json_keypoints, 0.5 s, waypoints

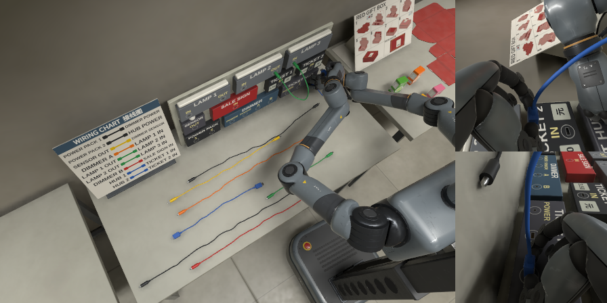R 774 -153 45, 81 13 -57, 0 97 23, 5, tips 16 30 107, 25 58 109, 6 45 63, -14 44 56. L 694 -120 220, 81 1 -59, -17 96 -21, 5, tips 17 -30 108, 25 -58 109, 6 -45 63, -14 -44 56. Base. Camera 95 638 1279, 38 -19 -90, -45 -89 0
{"right": {"points": [677.0, -168.4, 113.5, 774.0, -164.7, 41.9, 774.1, -140.4, 47.5], "thumb": [16.5, 30.3, 107.4], "index": [25.0, 58.4, 108.9], "middle": [5.6, 45.2, 63.1], "ring": [-13.6, 43.5, 56.1]}, "left": {"points": [597.2, -121.6, 290.9, 692.0, -108.1, 217.5, 696.3, -132.0, 222.8], "thumb": [16.9, -30.2, 107.6], "index": [25.0, -58.4, 109.2], "middle": [5.6, -44.8, 62.6], "ring": [-13.6, -43.7, 56.0]}, "base": [0.0, 0.0, 0.000]}

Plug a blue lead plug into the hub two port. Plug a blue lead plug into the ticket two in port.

{"right": {"points": [685.0, -168.7, 114.0, 782.1, -162.8, 43.1, 782.2, -143.3, 47.6], "thumb": [20.9, 54.3, 94.4], "index": [23.0, 36.4, 93.1], "middle": [5.6, 45.2, 63.2], "ring": [-13.6, 43.5, 56.2]}, "left": {"points": [599.0, -121.4, 289.9, 694.1, -110.3, 216.9, 697.5, -129.5, 221.1], "thumb": [17.9, -41.2, 102.6], "index": [24.0, -47.5, 102.4], "middle": [5.6, -44.8, 62.7], "ring": [-13.6, -42.6, 56.0]}, "base": [0.1, 0.0, 0.000]}
